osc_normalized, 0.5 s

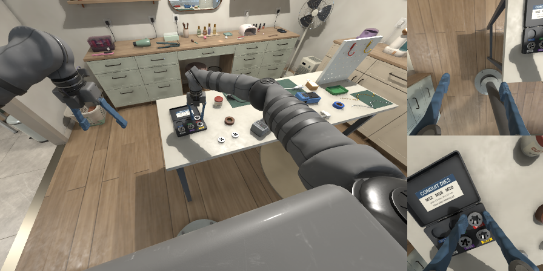R 683 -156 31, 0 0 -100, -21 -98 0, 37. L 536 235 228, 0 0 -100, -21 -98 0, 124. Camera 93 -22 601, 60 -18 -78, -28 -96 0

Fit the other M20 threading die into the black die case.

[0.000, 0.000, 0.006, 0.000, 0.000, 0.000, 0.17, 0.000, 0.000, 0.000, 0.000, 0.000, 0.000, -1.00]
